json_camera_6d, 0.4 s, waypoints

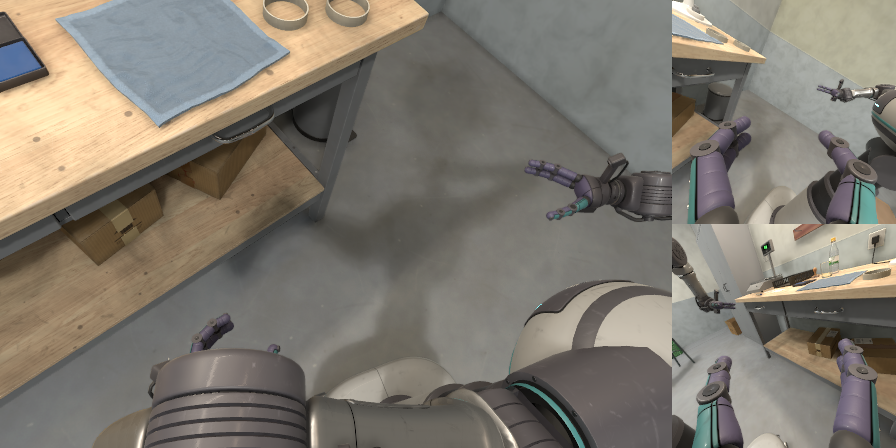R 309 -51 654, -100 -3 -6, -2 -79 62, 83, tips 0 -50 96, 8 49 97, -8 49 97. L -97 124 471, 54 -62 57, 83 32 -45, 56, tips 0 35 96, 8 -32 97, -8 -32 97. Camera 1434, 18 -46 -87
{"right": {"position": [0.309, -0.051, 0.654], "rotation": [0.067, -0.615, -0.786, -0.017, -0.788, 0.615], "gripper": 0.083, "thumb": [0.000, -0.050, 0.096], "index": [0.008, 0.049, 0.097], "middle": [-0.008, 0.049, 0.097]}, "left": {"position": [-0.097, 0.124, 0.471], "rotation": [-0.096, -0.715, -0.693, 0.834, 0.322, -0.447], "gripper": 0.056, "thumb": [0.000, 0.035, 0.096], "index": [0.008, -0.032, 0.097], "middle": [-0.008, -0.032, 0.097]}}

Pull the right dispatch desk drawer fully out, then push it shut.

{"right": {"position": [0.307, -0.045, 0.666], "rotation": [0.067, -0.615, -0.786, -0.017, -0.788, 0.615], "gripper": 0.083, "thumb": [0.000, -0.050, 0.096], "index": [0.008, 0.049, 0.097], "middle": [-0.008, 0.049, 0.097]}, "left": {"position": [-0.100, 0.131, 0.485], "rotation": [-0.087, -0.715, -0.694, 0.833, 0.330, -0.444], "gripper": 0.035, "thumb": [0.000, 0.025, 0.096], "index": [0.008, -0.021, 0.097], "middle": [-0.008, -0.021, 0.097]}}
